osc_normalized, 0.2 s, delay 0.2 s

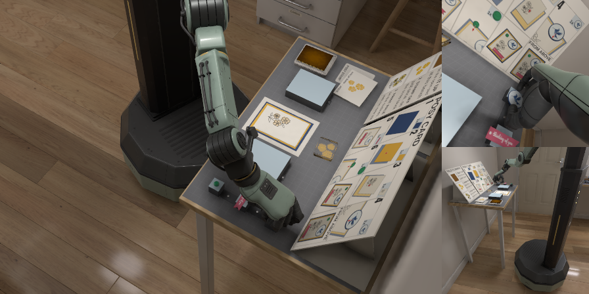R 751 -211 849, 0 0 -100, 91 41 0, 25, tips 22 26 129, 22 88 131, 8 53 90, -13 48 80. Base. Camera 1178 -664 2079, -45 31 -84, 56 83 1

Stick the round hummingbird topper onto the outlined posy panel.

[0.001, 0.000, 0.003, 0.000, 0.000, 0.000, 0.85, -0.001, 0.006, -0.005, 0.000, -0.006, -0.003, 0.000, 0.003, -0.017, 0.000, 0.000, -0.014, 0.000, 0.000, 0.000]
